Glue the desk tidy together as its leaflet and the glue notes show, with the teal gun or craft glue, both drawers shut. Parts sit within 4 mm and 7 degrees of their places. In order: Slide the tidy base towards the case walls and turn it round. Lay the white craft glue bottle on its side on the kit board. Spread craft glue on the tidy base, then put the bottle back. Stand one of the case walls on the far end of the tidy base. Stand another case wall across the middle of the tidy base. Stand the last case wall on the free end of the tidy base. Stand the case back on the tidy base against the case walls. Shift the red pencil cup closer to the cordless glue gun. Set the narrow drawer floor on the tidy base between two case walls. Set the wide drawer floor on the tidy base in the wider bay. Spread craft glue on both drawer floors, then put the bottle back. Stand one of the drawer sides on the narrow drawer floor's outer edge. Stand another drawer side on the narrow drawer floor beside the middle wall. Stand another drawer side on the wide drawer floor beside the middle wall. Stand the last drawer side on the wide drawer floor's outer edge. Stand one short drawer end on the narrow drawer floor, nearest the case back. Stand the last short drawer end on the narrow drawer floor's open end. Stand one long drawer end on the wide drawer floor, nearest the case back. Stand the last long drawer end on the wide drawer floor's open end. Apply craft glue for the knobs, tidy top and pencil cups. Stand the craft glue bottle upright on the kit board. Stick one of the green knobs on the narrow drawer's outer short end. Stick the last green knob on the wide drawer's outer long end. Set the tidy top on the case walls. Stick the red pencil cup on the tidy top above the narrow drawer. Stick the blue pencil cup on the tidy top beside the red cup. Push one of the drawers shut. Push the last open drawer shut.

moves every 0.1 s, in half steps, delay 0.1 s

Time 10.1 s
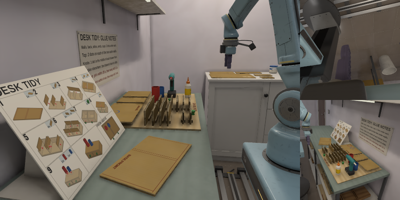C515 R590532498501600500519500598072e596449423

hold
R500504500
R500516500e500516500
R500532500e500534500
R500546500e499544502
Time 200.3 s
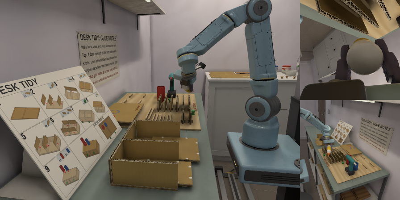C515 R547559509518583553421480558037e606471483

R519514607518480482500
R518516606517478484500
R518518601515478483500
R519518602517480484500
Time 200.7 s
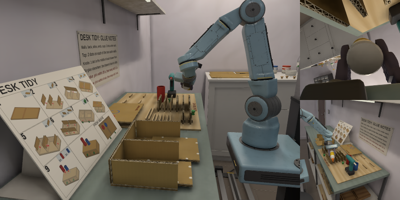C515 R552563533519573565411485543037e605472490

R518522606517480484500
R517526603515478483500
R515532598514478485500e485520564
R515538593515480488500e483526572
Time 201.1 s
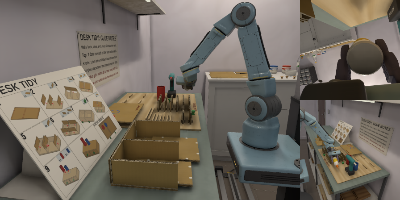C515 R556568555517563576404493528037e601475500

R513546576513484489500
R507550551509490491500
R502544526
R500534509502498501500
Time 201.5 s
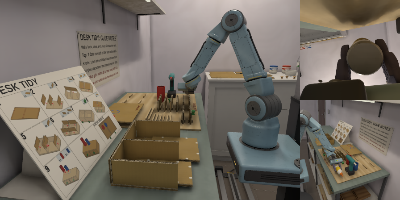C515 R560577571514555582401500517037e597481515

R499520502
R498506499500498500500
hold
hold
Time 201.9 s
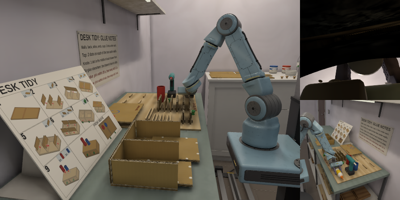C515 R560582572513554583401500516037e594484519

R500502500500500500510
R500500500500500500505
R500500500
hold
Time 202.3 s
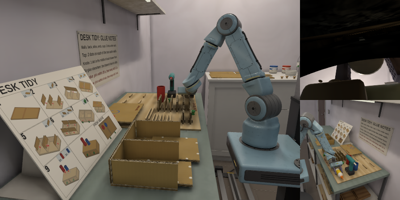C515 R560582572513554583401500515042e594484519

hold
R502500501
R504500500
hold
hold
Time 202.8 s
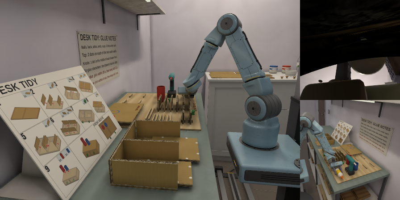C515 R560582572513554583401500515042e594484519

hold
R500482500
R500462500
R499448497
R499446497497500501500
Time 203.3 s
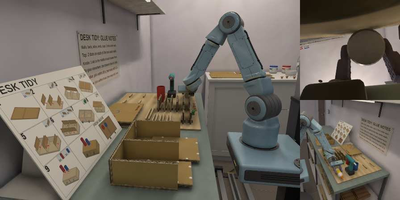C515 R560578572513554583401500515042e597481515

R497458487492500503500
R496472478486500502500
R492482467477500502500
R492486458470502505473
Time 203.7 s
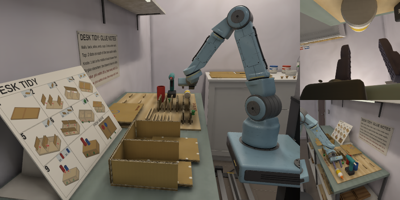C515 R559569569512559580401500515042e602476506

R491492452468502506500
R490494450466500505500
R490496450464500504500
R491496448466500505500
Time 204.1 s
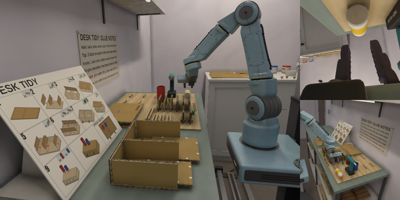C515 R557566559510577563401500516023e607473498

R490498450466500505500
R491498448466500505500e515498492
R491500448463500506500
R491500448464500504500
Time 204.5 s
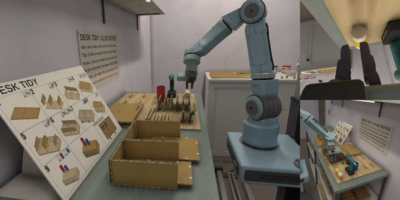C515 R555565548506590542401499515015e611472493

R491500448466500505500
R491500448464502504500
R492500451467502503500
R491502457471500503500
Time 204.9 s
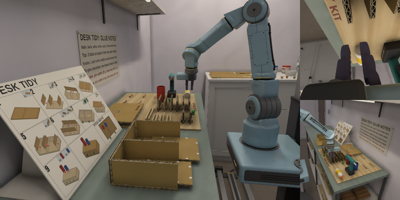C515 R553565537502598517401499516015e612472492

R496500469478500504500
R498500479485500503500
R499500488493500501500
hold
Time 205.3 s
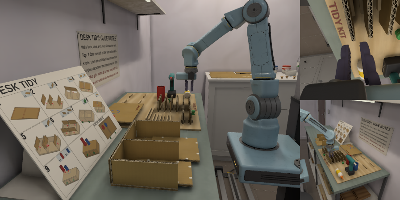C515 R551565529499600501401499516015e613472493

hold
hold
R502518501
R502536501
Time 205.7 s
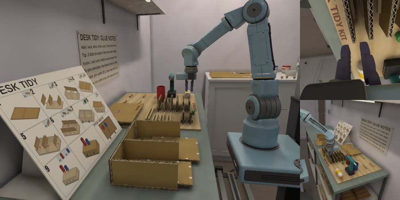C515 R551565529499600500401499516015e613472493

R502546501
R500546500
R496538500
R491528500500500500500
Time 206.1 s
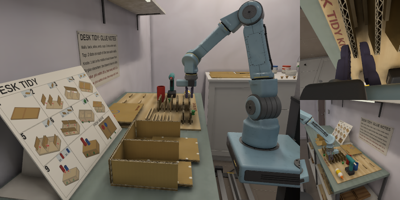C515 R551575529499600500401499516015e611473500

R495514502
hold
R500500500
R498500499500500500485
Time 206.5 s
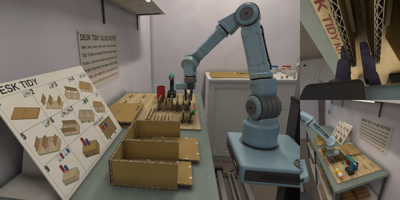C515 R550578529499600500401500516015e609475504

hold
hold
hold
R500500500
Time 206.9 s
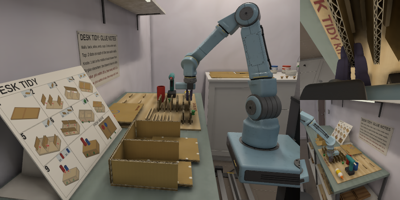C515 R550578529500600500401500516006e609475504

hold
hold
R500480500
R500458496
R497442480500502500500
